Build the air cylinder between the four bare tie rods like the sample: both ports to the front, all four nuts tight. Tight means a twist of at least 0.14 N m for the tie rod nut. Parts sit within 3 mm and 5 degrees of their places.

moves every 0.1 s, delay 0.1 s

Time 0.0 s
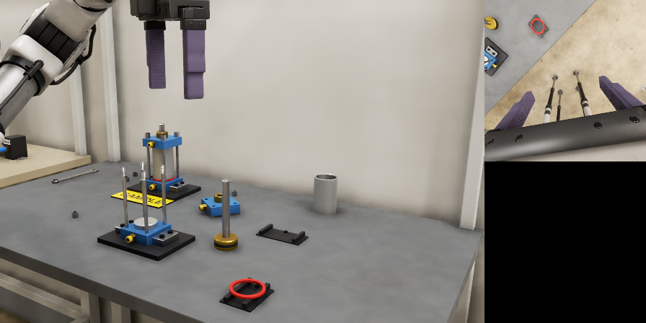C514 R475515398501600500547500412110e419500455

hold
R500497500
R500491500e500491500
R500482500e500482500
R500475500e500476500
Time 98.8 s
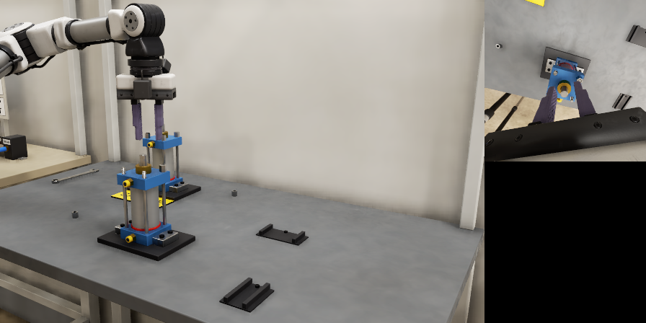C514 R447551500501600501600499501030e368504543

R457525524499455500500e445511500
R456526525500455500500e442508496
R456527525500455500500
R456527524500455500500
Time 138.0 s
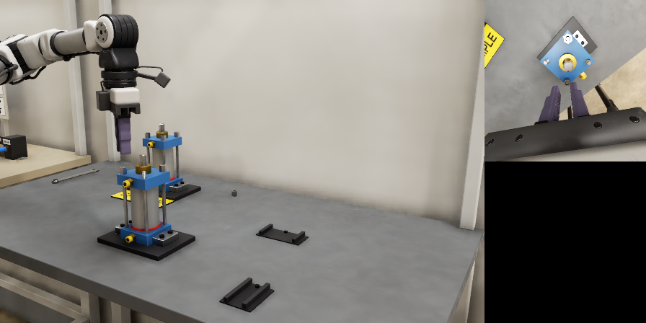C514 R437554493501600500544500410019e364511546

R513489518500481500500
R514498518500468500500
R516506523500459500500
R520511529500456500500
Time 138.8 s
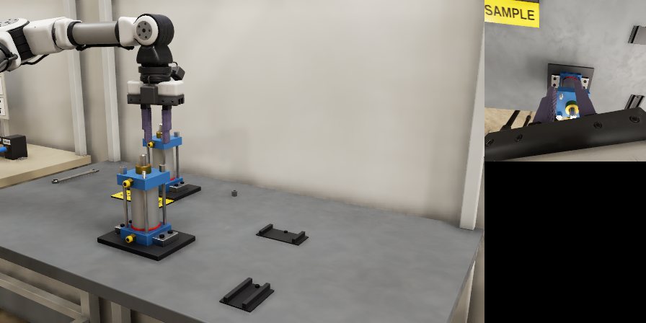C514 R452556513500600500599500484030e366502543

R525517536500456500500
R526516536501456500500
R526516536501455500500
R526517536501455500500
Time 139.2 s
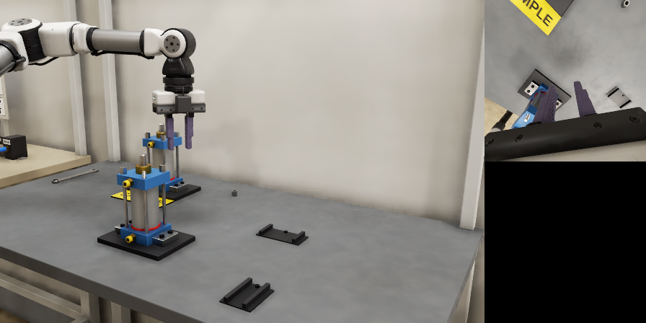C514 R463562528500600499589501545030e372502543

R526517535501455499500
R526517535501455499500
R526517535501455500500
R526517536501455500500
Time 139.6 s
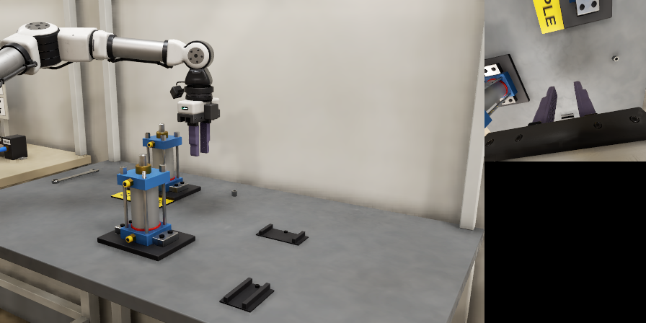C514 R473569543500600500545500590030e381504542

R526517536501456500500
R525517535501456499500
R524517533501455499500
R523517531501456500500
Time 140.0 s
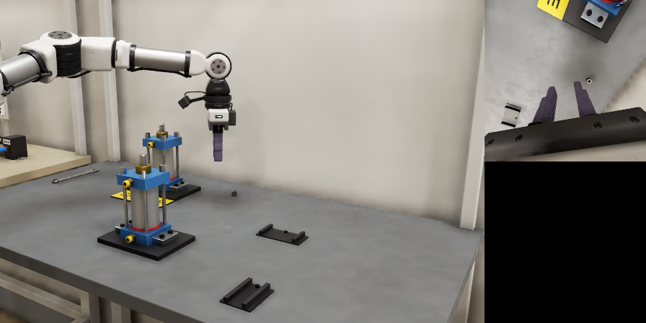C514 R483576557501600500483500599030e393509539

R520520526501460500500
R516525521501467500500
R512534515501480500500
R509540511
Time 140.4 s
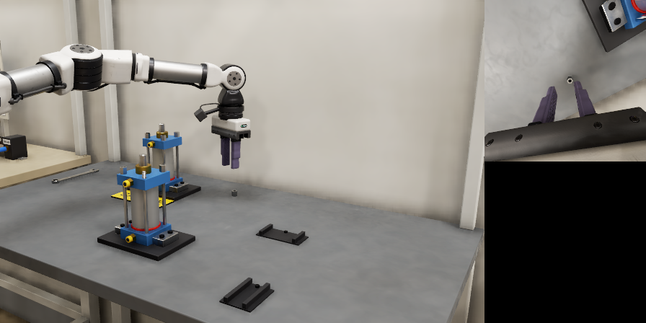C514 R490584568500600501436499577030e405516536

R505536506
R502524502
R501511500
hold
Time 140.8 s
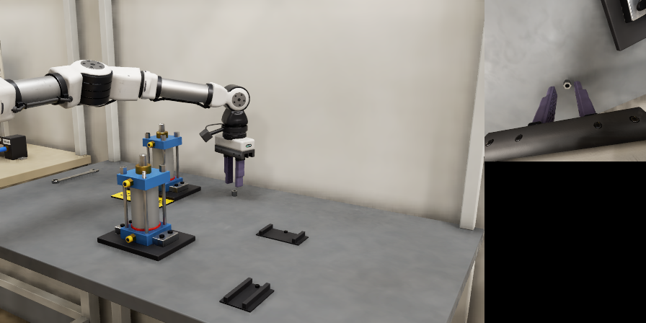C514 R492596570500600501434499575030e410525534

hold
hold
R500501501500496499500
R500503501499490499500
R501506503499483500500
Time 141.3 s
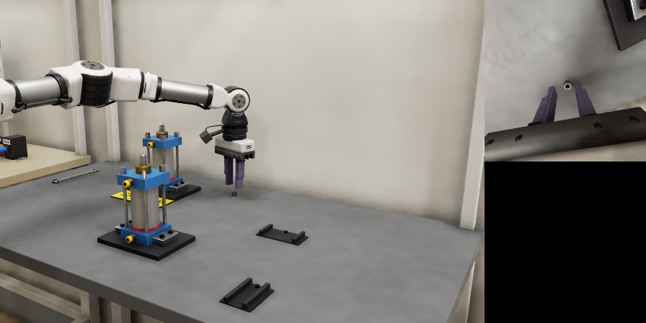C514 R492597570501600502433499574030e410525534

R502510503500481500500
R501514503500486500500
R500516502
R500513501
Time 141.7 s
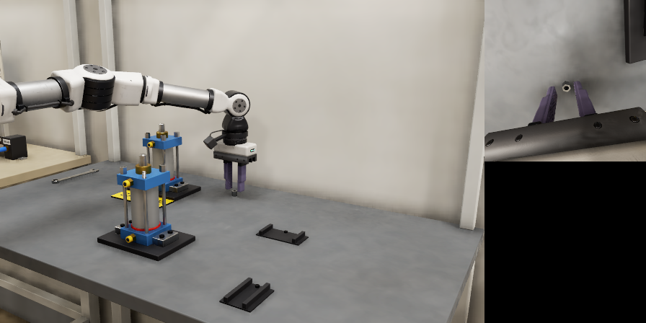C514 R493601571501600501418500558030e411528533

R500508500
R500503500
hold
hold
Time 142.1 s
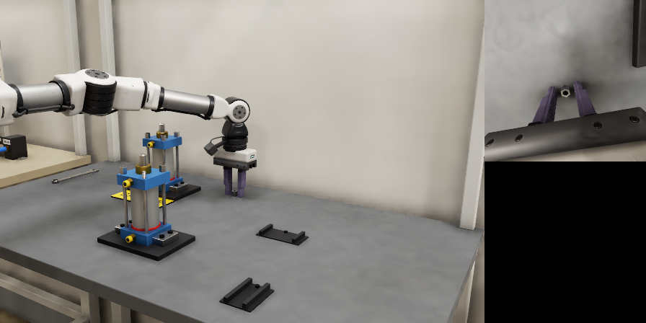C514 R493604571501600501418500557030e412530533

R500499500
R500498500500500500470
R500497500
hold
hold
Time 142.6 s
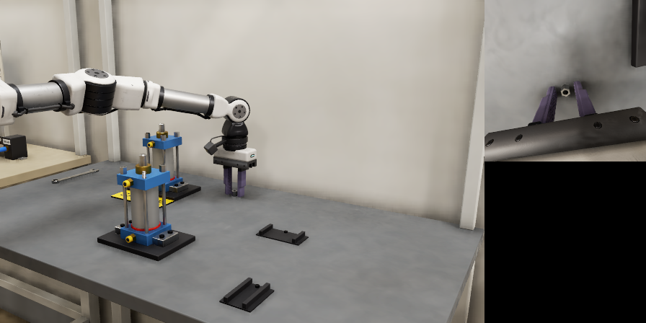C514 R493603571501600501418500557030e412530533

hold
hold
R500499500
R500494500
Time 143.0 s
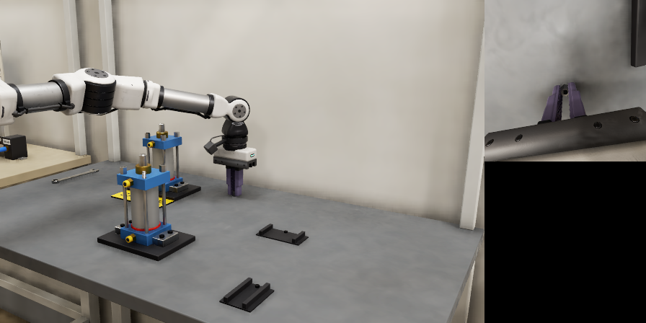C514 R493603571501600501418500557012e412530533

R499486499
R496476494
R491469488500498500500
R484468478500489500500e471465512
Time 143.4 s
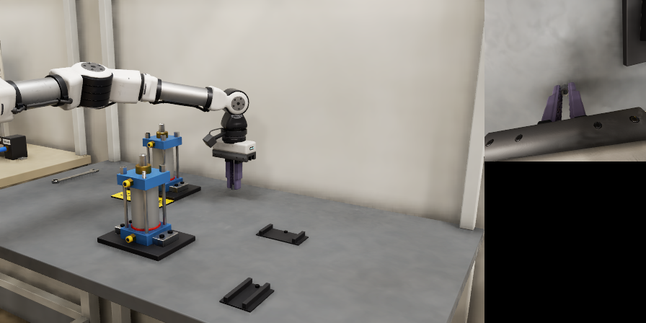C514 R492597570501600501418500557012e410526534

R477471468500479500500
R470472458499473501500
R466470453499472501500
R464470451499472501500e457468505
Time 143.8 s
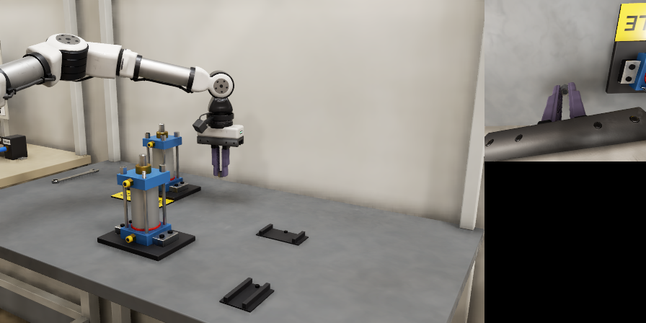C514 R482585556501600501405500531012e396511539

R464469451499473500500e458483507
R464470451499473500500e459495508
R465469451499473501500e464499507
R465469451499473501500e468503506
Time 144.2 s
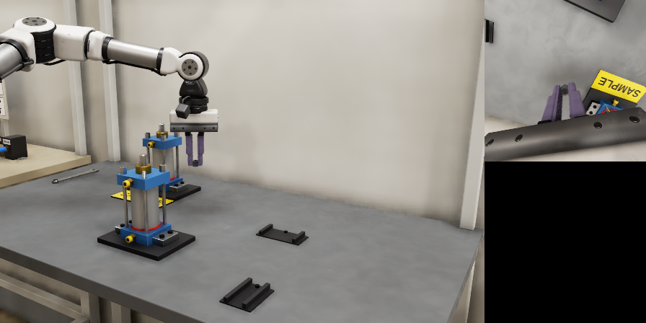C514 R467573536501600501400501494012e379502541

R465469451499473501500e472501504
R465470451499473500500e476496500
R466470453499473500500e479495499
R471474459499475500500e483491497
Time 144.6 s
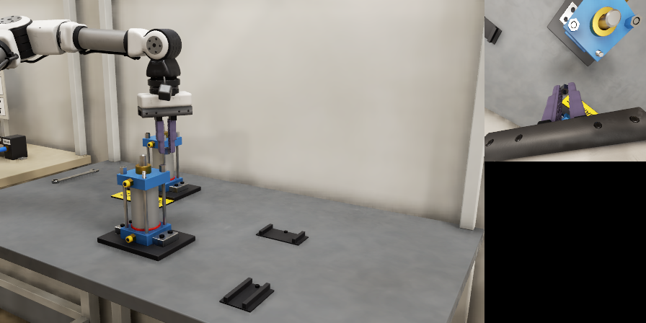C514 R453561516501600501409501457012e367501542

R477481468499478501500e488487495
R484495477499486501500
R490507485
R496515493
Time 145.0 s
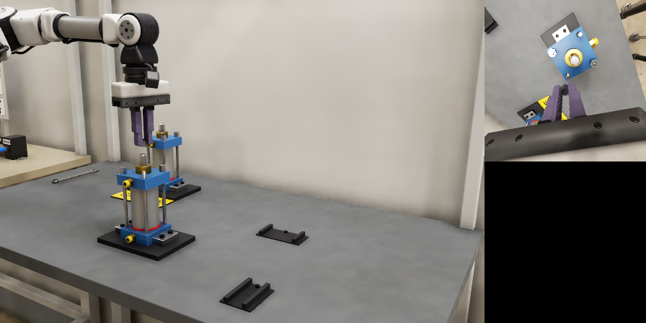C514 R444555504501600500423501436012e361496541

R499516498
R500510499
hold
hold
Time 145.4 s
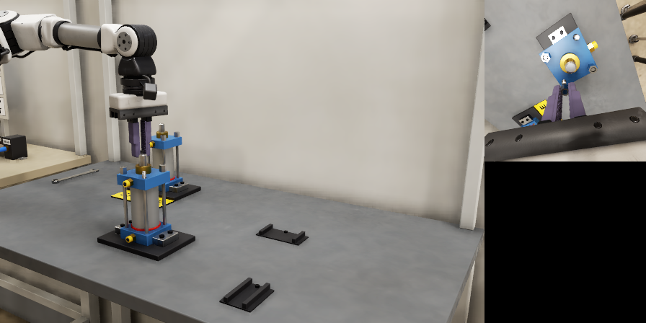C514 R443560503500600500423500436012e361498541

hold
R501501501
R502502501
R503504500
R502505500
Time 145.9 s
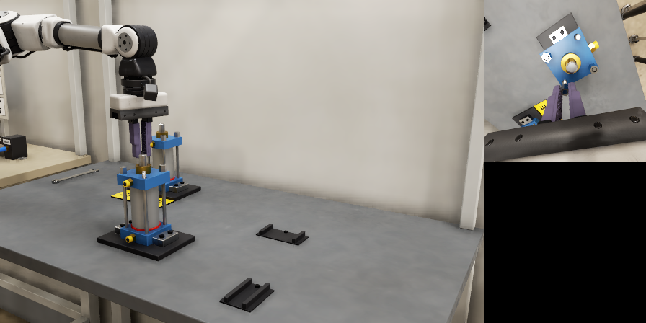C514 R444561503500600500423500436012e361498542

R501506500
R500506500
R500506500
R500506500
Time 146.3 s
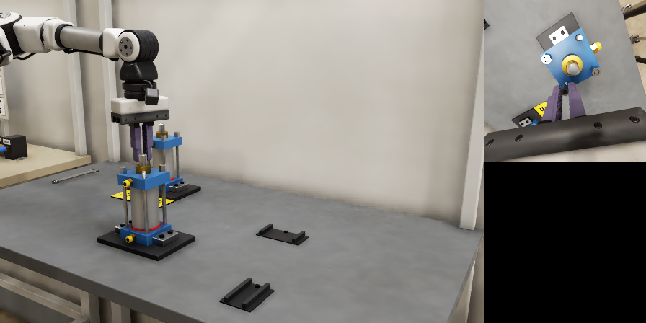C514 R444563503500600500423500436012e362499542

R500507500
R500506500
R501506500
R501500500
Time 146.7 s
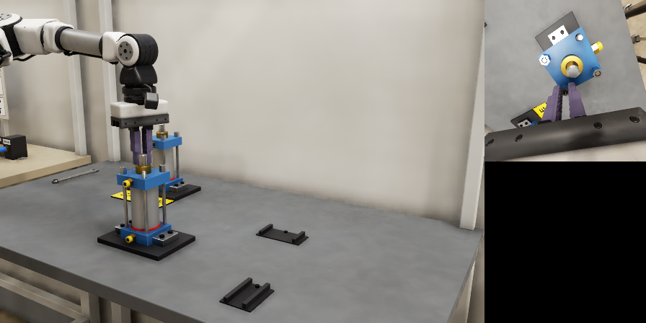C514 R444565503500600500423500436012e362500542

hold
hold
hold
hold
hold
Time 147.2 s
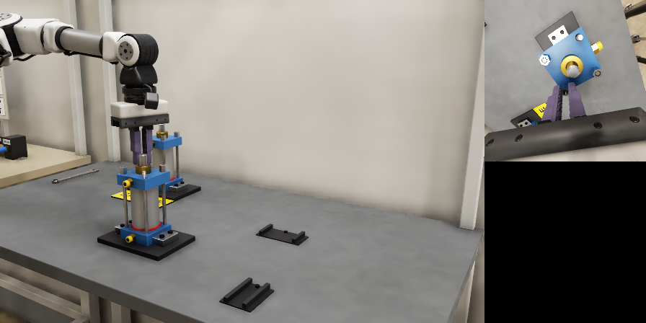C514 R444565503500600500423500436012e362500542

R501500500500524499500
R501500500500549499500
R501500500500563499500
R501500500500564499500e504525507
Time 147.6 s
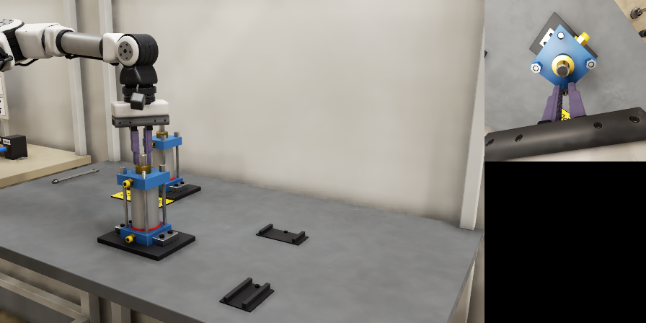C514 R444565503500600500404500473012e362503543

R501500500500565499500
R501500500500565499500
R501500500500564499500
R500500501500564500500
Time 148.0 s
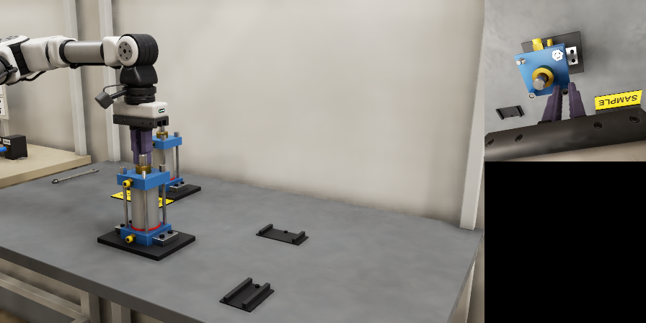C514 R444565503500600500420500559012e364512546

R500500501500564500500e503521504
R500500501500564499500
R500500501500564500500e501506501
R500500501500564500500e499499500
